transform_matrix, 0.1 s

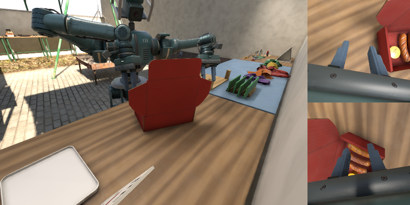R 466 -108 176, 31 2 -95, -79 -55 -27, 36. L 472 291 184, 57 -17 -80, -29 -96 0, 40. Base. Camera 1017 -212 398, -83 32 -46, 34 94 3
right matrix: 0.531 -0.787 0.314 0.466 -0.832 -0.554 0.017 -0.108 0.161 -0.270 -0.949 0.176; gripper: 0.036
left matrix: 0.770 -0.287 0.570 0.472 -0.234 -0.958 -0.168 0.291 0.594 -0.004 -0.805 0.184; gripper: 0.040
base: 0.000 0.000 0.000

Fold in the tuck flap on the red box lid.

right matrix: 0.387 -0.890 0.242 0.495 -0.915 -0.337 0.221 -0.086 -0.115 -0.307 -0.945 0.212
left matrix: 0.772 -0.287 0.568 0.472 -0.232 -0.958 -0.169 0.291 0.592 -0.002 -0.806 0.183
